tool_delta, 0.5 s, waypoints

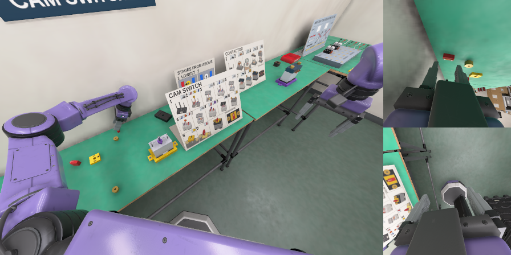R 426 330 289, 0 100 0, 65 0 -76, 94. L -418 540 462, -54 81 -24, 42 0 -91, 43. Base. Camera 587, 0 77 64, 100 0 0

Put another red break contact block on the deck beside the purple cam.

R500500500 L510500524499500499500 B500500500
